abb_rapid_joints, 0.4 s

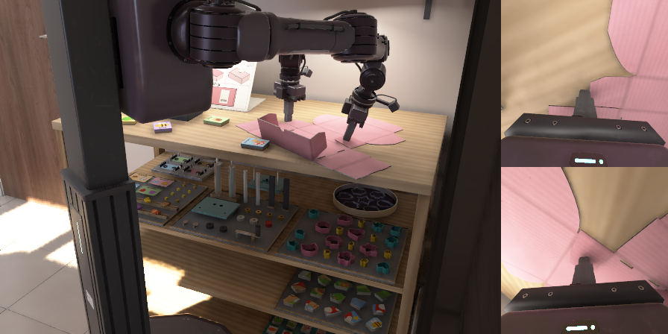R joints 86 15 -104 51 -64 22 0, 623 -66 22, 0 34 -94, -77 -61 -22, 0. L joints 96 17 -125 57 -64 22 -46, 615 196 12, 0 2 -100, 1 -100 -2, 0. Torso joints 731. Base. Camera -399 -963 506, 54 74 -40, 80 -59 0
T_ROB_R: MoveAbsJ [86.4,15.2,-103.8,50.8,-63.6,22.2,-0.1], vmax, fine, tool0;
T_ROB_R: g_MoveTo 0.0;
T_ROB_L: MoveAbsJ [96.2,17.2,-125.5,57.4,-64.3,21.8,-46.2], vmax, fine, tool0;
T_ROB_L: g_MoveTo 0.0;
Set_torso [730.6];
Set_base [0.0,0.0,0.0];

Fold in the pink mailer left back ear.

T_ROB_R: MoveAbsJ [86.0,15.0,-104.0,50.5,-63.2,22.4,-0.4], vmax, fine, tool0;
T_ROB_L: MoveAbsJ [96.3,18.6,-124.3,58.6,-63.1,22.3,-46.5], vmax, fine, tool0;
Set_base [0.0,-0.1,-0.1];
